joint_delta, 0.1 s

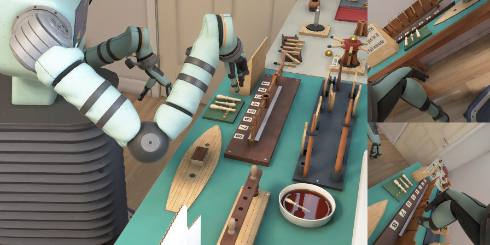R joints 53 26 -17 112 87 -118 25, 524 -82 162, 16 -9 -98, 46 89 0, 9, tips 12 24 105, 13 54 106, 5 37 62. L joints -7 12 -21 142 42 -115 60, 292 143 -20, -23 -14 -96, -97 9 22, 81, tips 13 10 103, 18 -89 104, 3 -90 105. Torso joints 176. Base. Camera 408 -1182 764, -2 84 -54, 100 1 -1

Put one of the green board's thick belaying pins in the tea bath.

R520452448503467503533499t500500500i500500500m500500500 L499501500499500502499500 B500500500
